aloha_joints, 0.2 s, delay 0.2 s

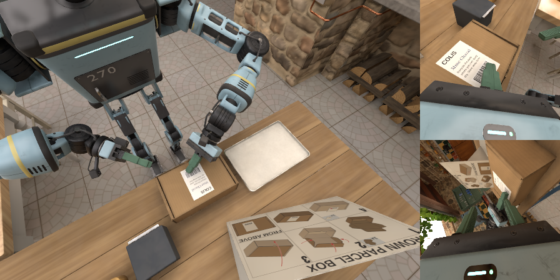R joints 112 47 -123 138 -24 -52 30, 446 -64 953, 72 63 -28, -38 2 -93, 60. L joints 85 44 -81 106 -94 31 -24, 507 49 876, 24 -78 -58, -96 -29 0, 0. Torso joints 428. Camera 747 -5 1508, -42 24 -88, 53 85 -2
[1.486, 0.775, -1.421, 1.843, -1.636, 0.545, -0.421, 0.00, 1.956, 0.818, -2.150, 2.403, -0.413, -0.915, 0.522, 0.55, 0.428]

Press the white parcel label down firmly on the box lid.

[1.572, 0.828, -1.402, 1.922, -1.601, 0.602, -0.357, 0.42, 1.957, 0.819, -2.150, 2.404, -0.412, -0.915, 0.522, 0.55, 0.428]
